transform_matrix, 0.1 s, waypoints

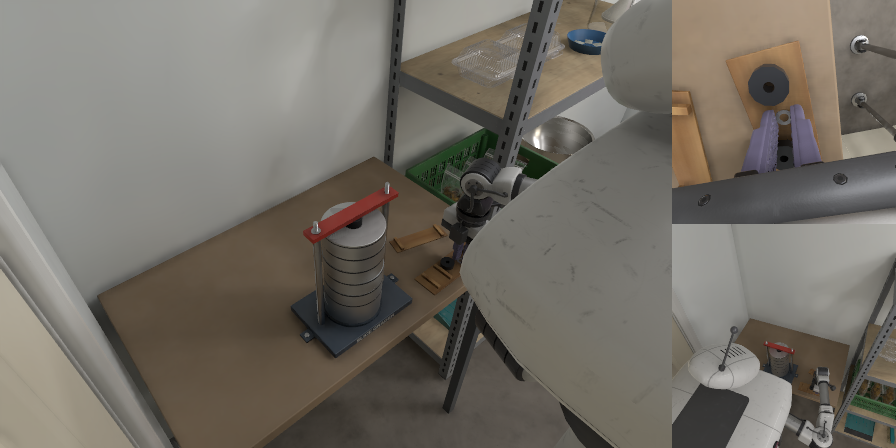R 527 -276 16, 0 1 -100, -100 -1 0, 14. Base. Camera 116 394 809, 58 -44 -68, -62 -79 -2
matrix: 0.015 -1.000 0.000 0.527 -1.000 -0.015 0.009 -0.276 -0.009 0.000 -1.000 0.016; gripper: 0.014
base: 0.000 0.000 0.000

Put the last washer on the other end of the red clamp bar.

matrix: 0.018 -1.000 -0.007 0.527 -1.000 -0.018 0.010 -0.276 -0.010 0.007 -1.000 0.017; gripper: 0.000
base: -0.001 0.000 0.000
